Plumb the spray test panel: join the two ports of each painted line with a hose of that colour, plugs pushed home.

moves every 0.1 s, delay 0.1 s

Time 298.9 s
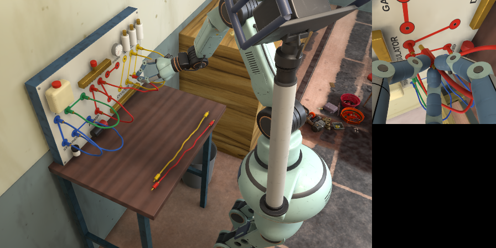C544 R451732544409542504530571437006t500487645i509504645m493504645e537632507

R473549484492505499500
R474544482494502500500
R475538485495500500500
R477523495496500500500
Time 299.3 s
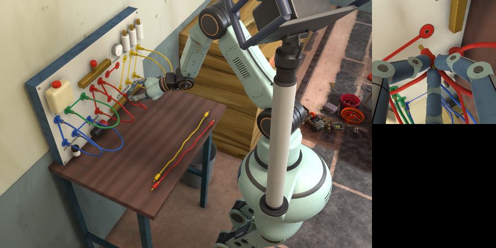C544 R441750538410544504528564429006t500487645i509504645m493504645e523645512

R479508505
R485500507
R492499505
R497499502501500500500
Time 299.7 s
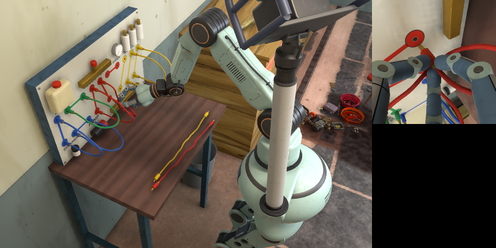C544 R434753539410544503528562427006t500487645i509504645m493504645e520649512

hold
hold
hold
R498501501
R496501502
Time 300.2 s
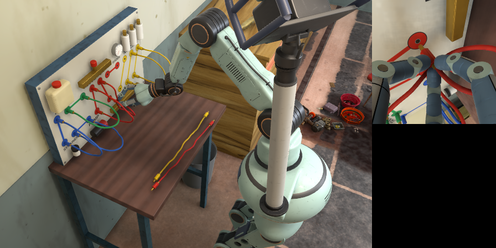C544 R433753540410543503528563427006t500487645i509504645m493504645e520649512

R495501503
R495500503
R495500503
R495500502
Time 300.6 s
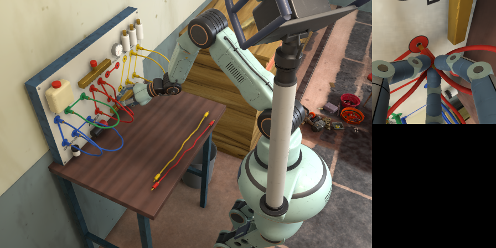C544 R431753541410543503528563428006t500487645i509504645m493504645e519650513

R496500502
R497500501
R498500501
hold
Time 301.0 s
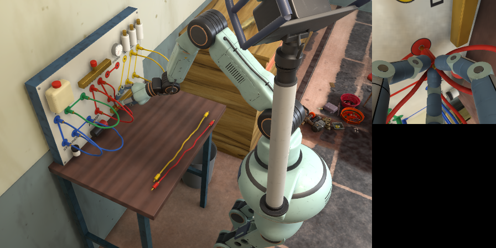C544 R430753541410543503528563427006t500487645i509504645m493505645e519650513

hold
R497500502
R496499503
R494498504
